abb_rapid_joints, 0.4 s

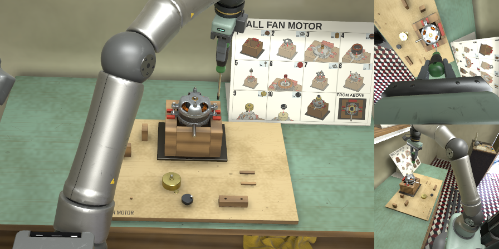R joints 22 29 -15 63 11 84 -108, 558 -298 339, 11 0 -99, 94 -31 10, 32. Torso joints 467. Base. Camera -701 -164 1191, 76 -3 -65, -1 -100 4
MoveAbsJ [22.3,29.4,-15.2,62.7,11.3,83.8,-107.9], vmax, fine, tool0;
g_MoveTo 32.4;
Set_torso [467.3];
Set_base [0.0,0.0,0.0];

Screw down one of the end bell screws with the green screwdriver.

MoveAbsJ [22.6,32.3,-13.2,58.0,9.1,88.1,-116.1], vmax, fine, tool0;
g_MoveTo 22.4;
Set_base [0.0,0.2,0.0];
